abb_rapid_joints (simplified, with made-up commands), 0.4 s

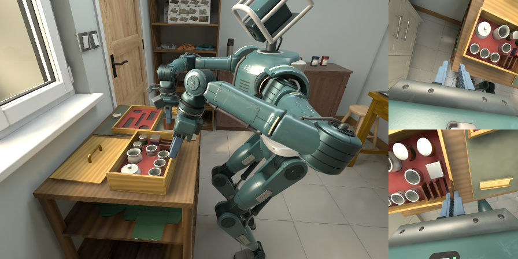R joints 89 11 -86 90 -91 94 86, 436 21 148, 0 0 -100, -13 -99 0, 6. L joints 112 89 -94 125 -92 88 -144, 387 378 232, 34 0 -94, -1 -100 -1, 26. Torso joints 328. Base. Camera 338 880 578, -2 -87 -49, -100 1 1
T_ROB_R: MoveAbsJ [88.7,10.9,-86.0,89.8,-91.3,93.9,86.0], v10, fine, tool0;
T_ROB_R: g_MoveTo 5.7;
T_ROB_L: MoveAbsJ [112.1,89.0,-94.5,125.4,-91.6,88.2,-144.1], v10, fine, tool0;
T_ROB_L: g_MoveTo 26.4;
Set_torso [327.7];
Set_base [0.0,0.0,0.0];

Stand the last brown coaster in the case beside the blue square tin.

T_ROB_R: MoveAbsJ [86.0,6.3,-88.4,85.9,-94.2,90.8,86.7], v150, fine, tool0;
T_ROB_R: g_MoveTo 0.0;
T_ROB_L: MoveAbsJ [112.1,89.0,-94.5,125.4,-91.5,88.2,-144.1], v10, fine, tool0;
Set_base [-0.1,0.0,0.0];
